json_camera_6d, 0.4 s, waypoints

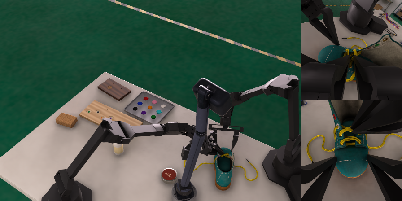R 321 210 1761, -9 99 -6, -99 -8 14, 58. L 296 220 1707, 80 52 28, 4 43 -90, 6. Camera 1413, -3 -73 -68
{"right": {"position": [0.321, 0.210, 1.761], "rotation": [-0.137, -0.074, -0.988, -0.987, -0.076, 0.143], "gripper": 0.058}, "left": {"position": [0.296, 0.220, 1.707], "rotation": [0.592, -0.739, -0.321, 0.042, 0.426, -0.904], "gripper": 0.006}}

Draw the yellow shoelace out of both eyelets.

{"right": {"position": [0.321, 0.210, 1.761], "rotation": [-0.138, -0.073, -0.988, -0.987, -0.075, 0.143], "gripper": 0.056}, "left": {"position": [0.294, 0.221, 1.709], "rotation": [0.597, -0.738, -0.314, 0.047, 0.423, -0.905], "gripper": 0.000}}
